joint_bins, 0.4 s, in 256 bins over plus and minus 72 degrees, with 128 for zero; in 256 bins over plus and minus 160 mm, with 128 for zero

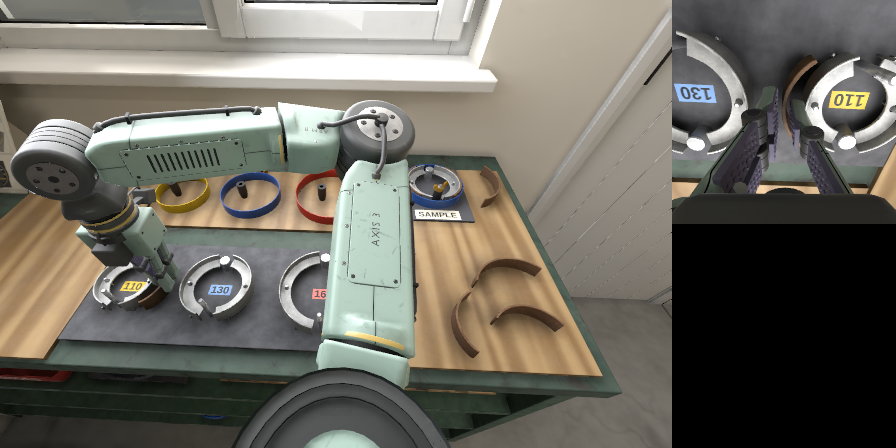R joints 11 102 -79 118 106 -94 -74, 495 319 50, 1 0 -100, -4 100 0, 11. Torso joints 563. Base. Camera 235 3 491, 67 3 -74, 4 -100 0

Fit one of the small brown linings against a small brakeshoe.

123 130 130 123 130 125 129 90 128 128 128 128
